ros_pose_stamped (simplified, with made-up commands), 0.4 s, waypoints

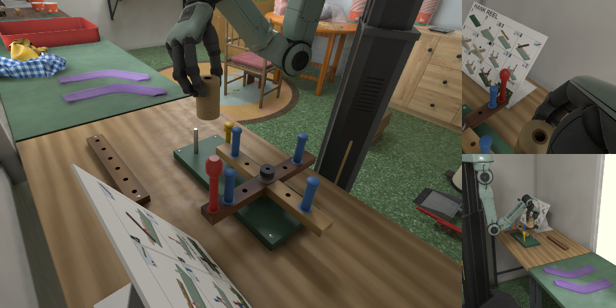R 243 355 226, -32 10 -94, 23 97 2, 46, tips 19 22 149, 31 87 150, 8 88 150, -13 51 68. Base. Camera 24 869 448, 23 -77 -59, -94 -32 5
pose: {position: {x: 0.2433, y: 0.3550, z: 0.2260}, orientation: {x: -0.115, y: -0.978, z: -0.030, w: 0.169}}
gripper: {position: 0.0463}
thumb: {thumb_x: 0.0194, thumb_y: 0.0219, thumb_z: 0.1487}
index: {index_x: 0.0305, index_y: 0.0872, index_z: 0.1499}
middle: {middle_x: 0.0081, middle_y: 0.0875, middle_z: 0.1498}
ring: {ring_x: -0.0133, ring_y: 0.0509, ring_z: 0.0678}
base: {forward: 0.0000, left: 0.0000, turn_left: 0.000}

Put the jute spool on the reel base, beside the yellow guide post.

pose: {position: {x: 0.2811, y: 0.3422, z: 0.1840}, orientation: {x: -0.142, y: -0.975, z: -0.032, w: 0.165}}
gripper: {position: 0.0314}
thumb: {thumb_x: 0.0203, thumb_y: 0.0363, thumb_z: 0.1458}
index: {index_x: 0.0296, index_y: 0.0788, index_z: 0.1485}
middle: {middle_x: 0.0081, middle_y: 0.0817, middle_z: 0.1480}
base: {forward: 0.0001, left: 0.0000, turn_left: 0.000}
